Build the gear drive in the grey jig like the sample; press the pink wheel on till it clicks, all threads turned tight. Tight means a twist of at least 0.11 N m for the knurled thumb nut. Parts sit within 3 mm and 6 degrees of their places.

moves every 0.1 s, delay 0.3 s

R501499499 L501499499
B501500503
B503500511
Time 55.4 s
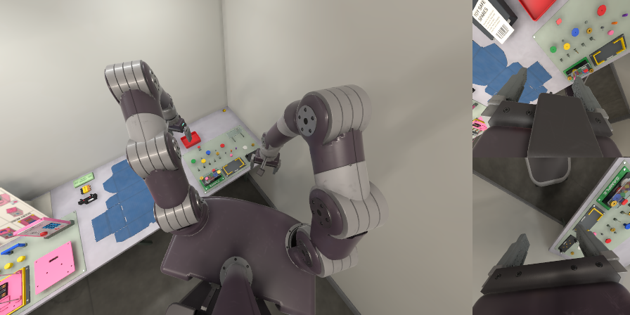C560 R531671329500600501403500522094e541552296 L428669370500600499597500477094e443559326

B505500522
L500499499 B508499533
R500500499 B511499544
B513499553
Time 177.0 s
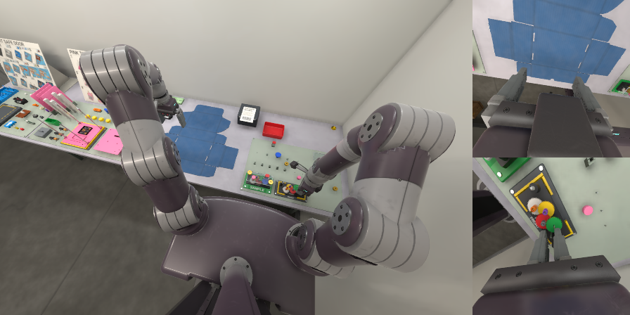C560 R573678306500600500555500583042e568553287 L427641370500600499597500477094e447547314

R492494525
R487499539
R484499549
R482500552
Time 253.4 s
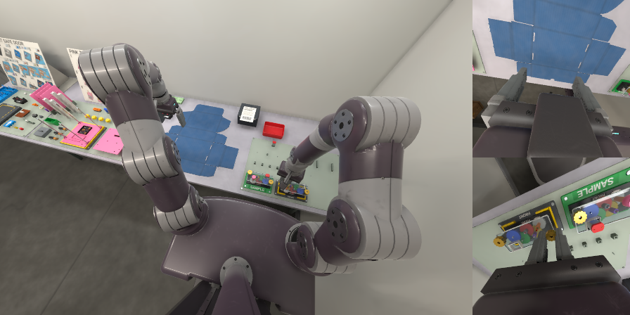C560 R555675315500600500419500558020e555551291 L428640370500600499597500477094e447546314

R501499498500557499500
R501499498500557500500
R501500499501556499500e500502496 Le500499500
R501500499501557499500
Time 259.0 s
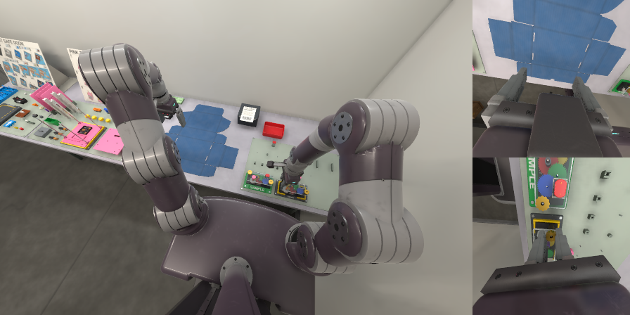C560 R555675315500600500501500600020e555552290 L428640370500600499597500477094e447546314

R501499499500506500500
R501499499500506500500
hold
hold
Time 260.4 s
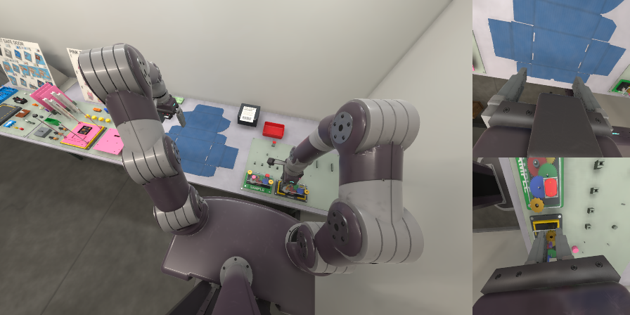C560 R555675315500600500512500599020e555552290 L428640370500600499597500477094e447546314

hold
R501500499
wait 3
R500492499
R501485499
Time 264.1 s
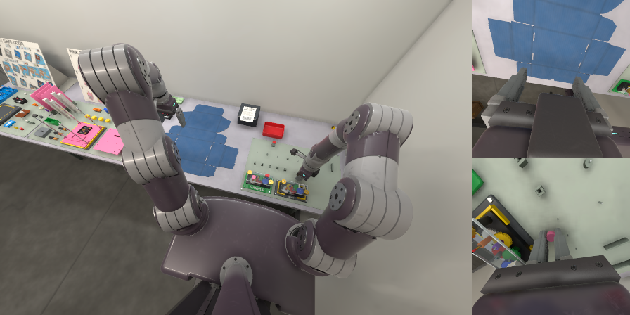C560 R579689326500600500558500582017e572566302 L427640370500600499597500477094e447546314

R498478497
R494464494500502500500
R485458487499507500500
R473459477499512500500
R464469469499516500500
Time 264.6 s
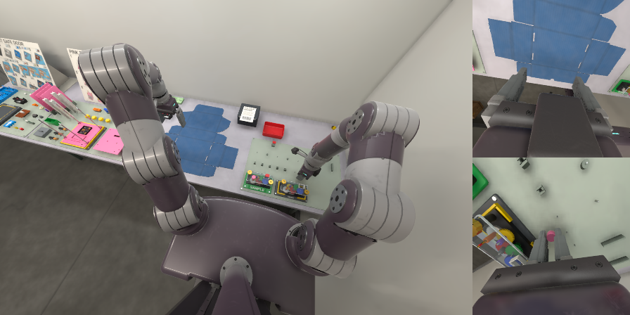C560 R578683326500600501558500581017e570559296 L427640370500600499597500477094e447546314

R461484466499517500500
R467495471499515501500
R479499481499510501500
R489500490499505501500
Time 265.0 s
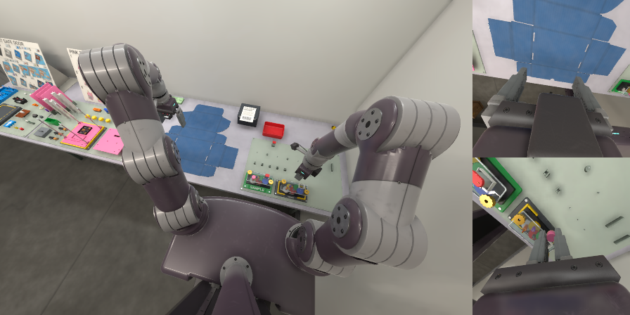C560 R567668317501600501572499570017e560547283 L428640370500600499597500477094e447546314

hold
hold
hold
hold
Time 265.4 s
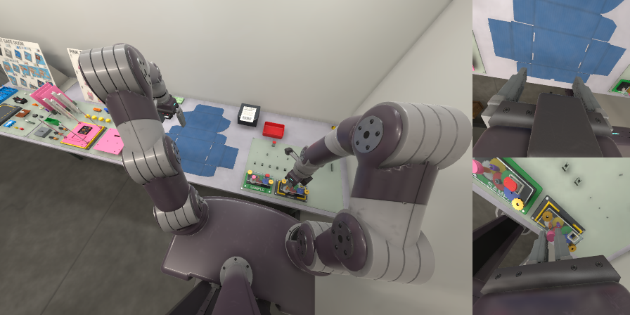C560 R559667310500600500580500560017e557546281 L428640370500600499597500477094e447546314

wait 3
R500501499
R500503499
R500504499
R500505499
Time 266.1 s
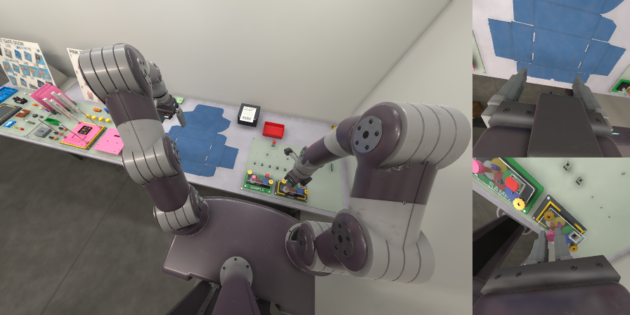C560 R559667310500600499580500560017e557546281 L428640370500600499597500477094e447546314

R500505499
R500505499
R500505499
R500505499
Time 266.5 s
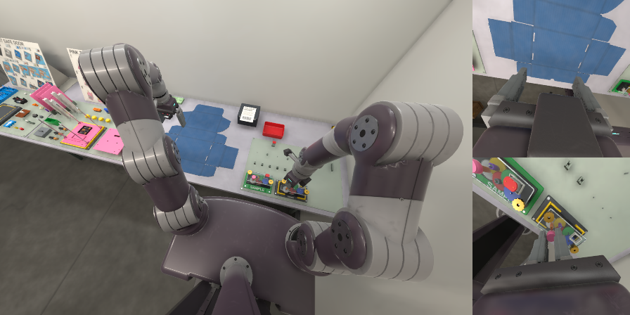C560 R559670310500600499580501560017e557547283 L428640370500600499597500477094e447546314

R500505499
R501505499
R501505499
R500505499
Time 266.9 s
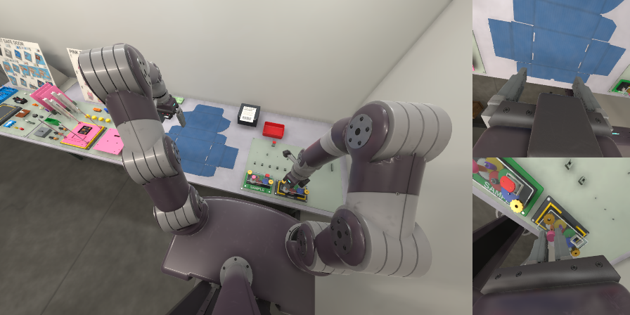C560 R559672310500600499580501560017e558549285 L428640370500600499597500477094e447546314

R500505499
R500504499
R501504499
R501505499
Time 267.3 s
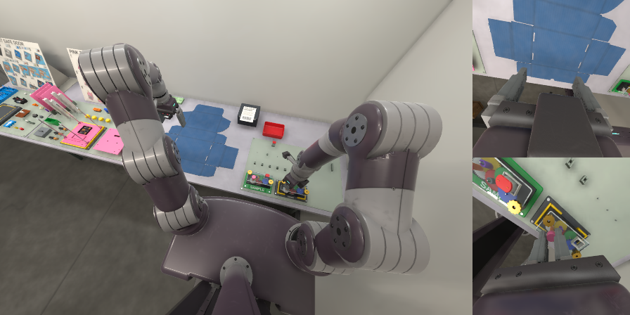C560 R559674310500600499580501560017e558551287 L428640370500600499597500477094e447546314

R500506499
R500507498
R501508498
R501500499
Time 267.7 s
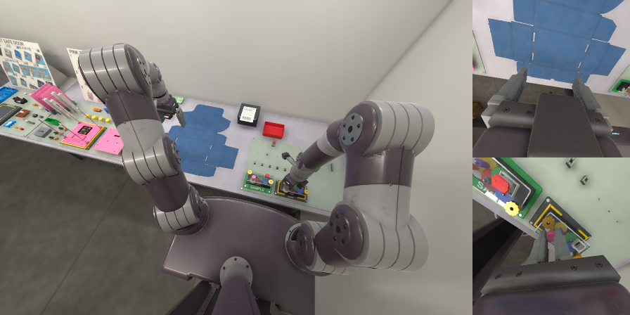C560 R559676310500600500580500560017e558552288 L428640370500600499597500477094e447546315

hold
R500500499
hold
hold
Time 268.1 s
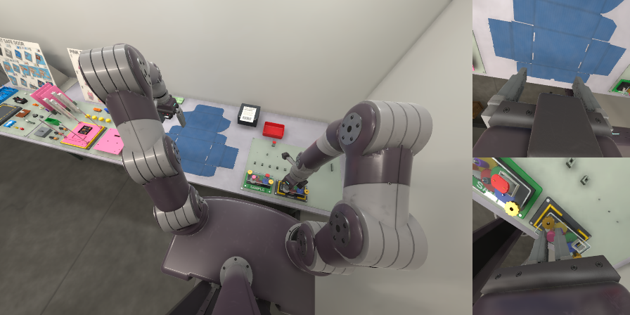C560 R559676310500600500580500560017e558552288 L428641370500600499597499477094e447546315

hold
R500500498500500500510
R500500498500500500509
hold
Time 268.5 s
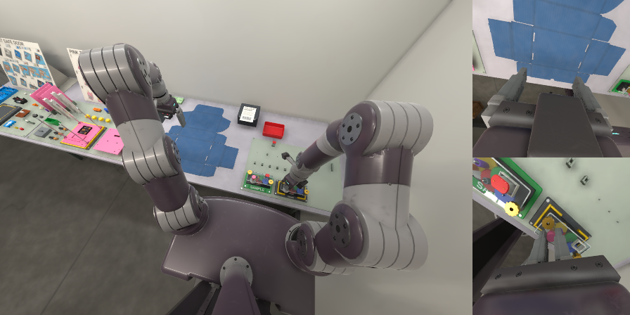C560 R559676310500600499580500560017e558552288 L428640370500600499597500477094e447546314

hold
hold
hold
R501492499500500500503
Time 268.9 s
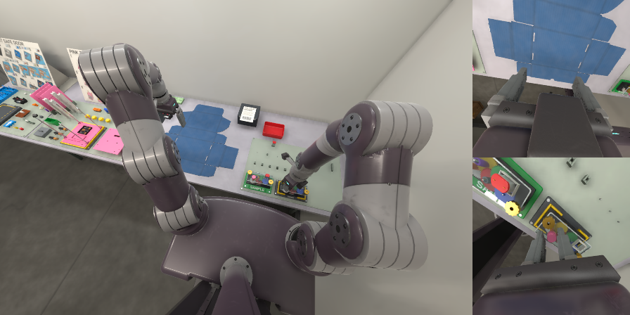C560 R559676310500600499580500560026e558552288 L428640370500600499597500477094e447546314

R501485500
R500484503500499500500
R499488511500497500500
R498493526500492501500
R497497542500487501500
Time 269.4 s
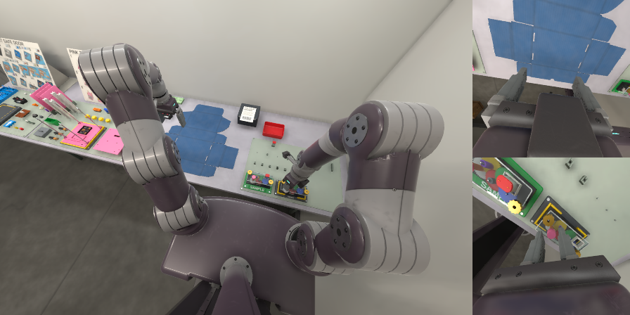C560 R559672310500600499580500560029e558550286 L428640370500600499597500477094e447546314

R496499551501484500500
R495499555501484500500
R495499556501483500500
R495499556501483500500
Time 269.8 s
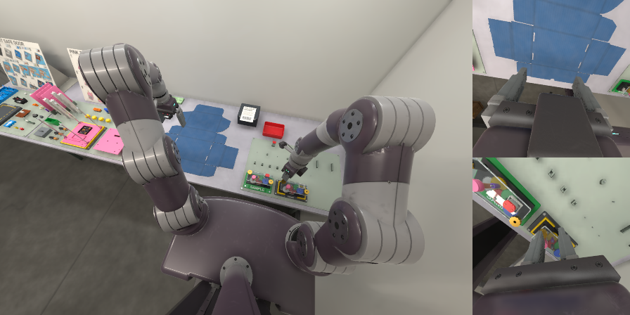C560 R557670326500600499569501573029e556551291 L428640370500600499597500477094e447546314

R496499556501483501500
R496500557501483501500
R496505556502483500500
R495511554502483500500
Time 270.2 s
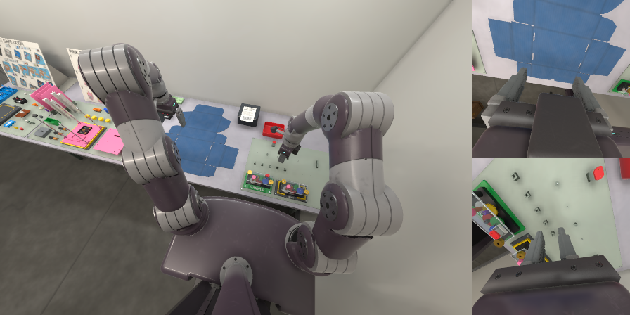C560 R555670346500600499552501586029e555557300 L428640370500600500597500477094e447546314

R496517544501486501500
R498521533501490501500
R499516518502495500500
R500507506502498500500
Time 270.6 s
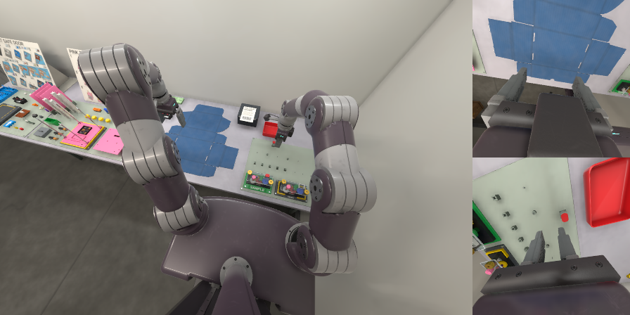C560 R552674370500600499528501596029e554573316 L428640370500600499597500477094e447546314

hold
hold
R501499500
hold
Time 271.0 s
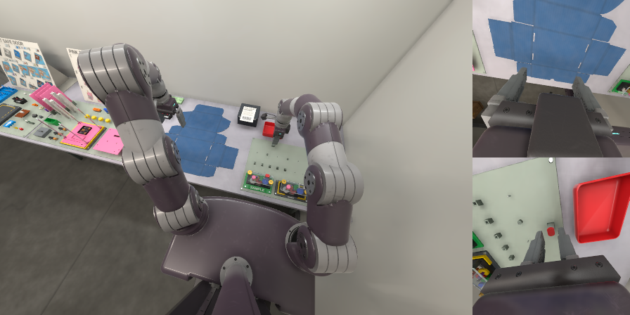C560 R551679375500600500523500597029e554579319 L427640370500600499597500477094e447546314

hold
hold
hold
R500505498
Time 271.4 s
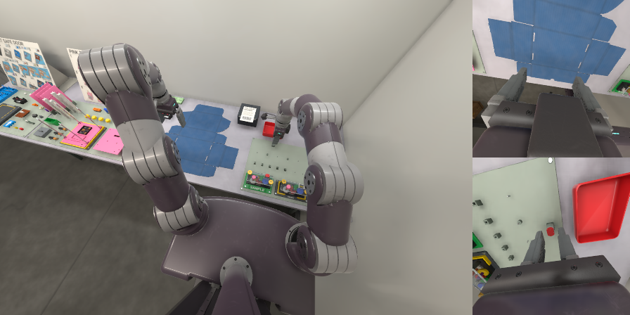C560 R552679376500600500523500597029e554579319 L427640370500600499597499477094e447546314

R500510498500499499500
R500513498
R500512499
R501508499
hold
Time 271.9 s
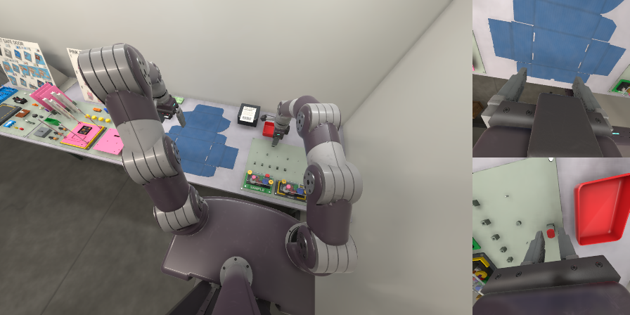C560 R551682375501600500523500597029e553581320 L427640370500600499597500477094e447546314

hold
hold
hold
R500499499500500500471
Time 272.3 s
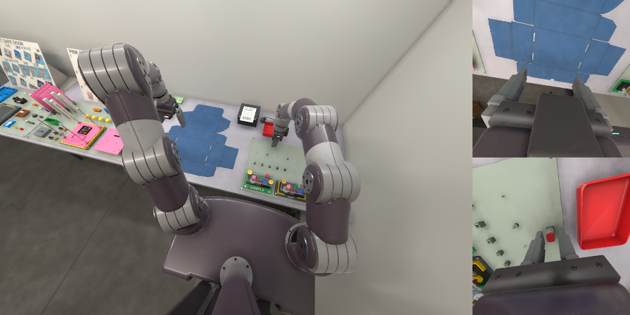C560 R551684375501600500522500597029e553583321 L427640370500600499597500477094e447546314

hold
hold
hold
R501495498
R501489499
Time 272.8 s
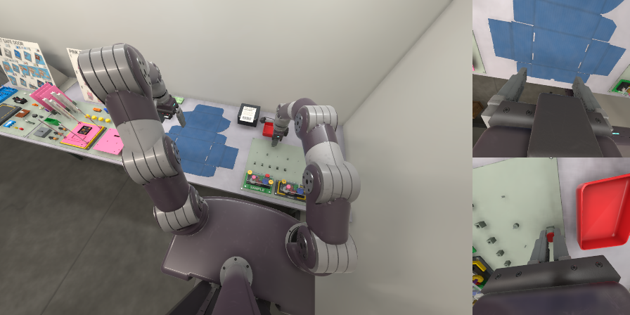C560 R551684375501600500522500597014e553583321 L427640370500600499597500477094e447546314

R502477496
R503464492
R506459480
R511464465
R516476453499501501500
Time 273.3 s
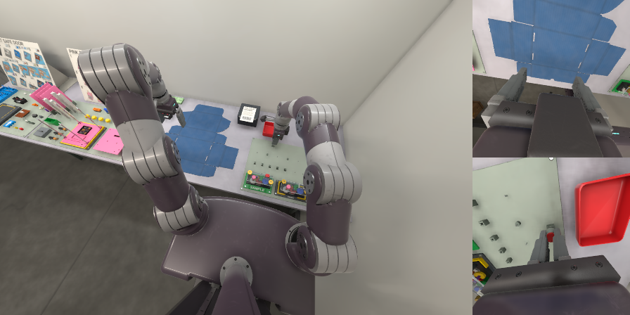C560 R552680375501600500522500597014e553580319 L427640370500600499597500477094e447546314

R519489446
R519497444
R519499443
R519499444
